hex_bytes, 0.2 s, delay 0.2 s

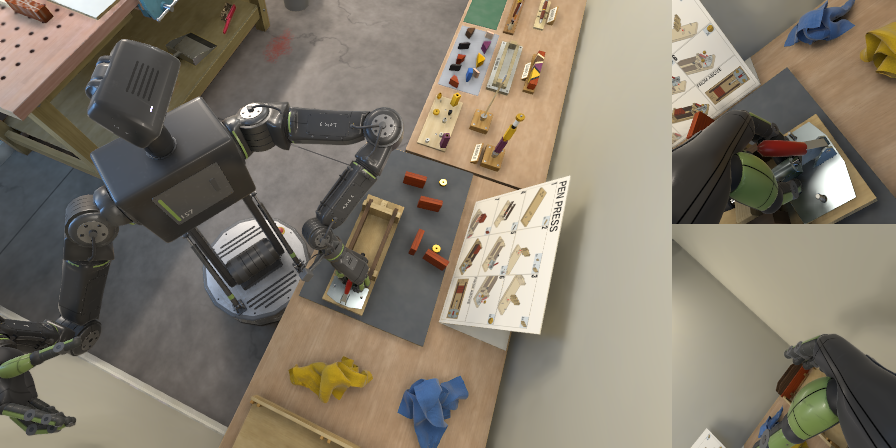R -450 607 -9, 99 9 13, 14 -5 -99, 96, tips 15 -12 123, 21 106 124, 4 106 125, -13 107 122, -28 104 102. L 24 979 239, -1 99 -11, -90 3 43, 23, tips 15 -27 125, 24 -65 125, 7 -64 126, -10 -40 59, -21 -38 55. Base. Camera 1030, -2 92 40, 100 2 0

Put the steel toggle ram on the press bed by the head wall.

80080080080080080000080080080080080080080080080080080080080080080080D800743800800800A308008008008008008008008008007F37F5819800800800800800800
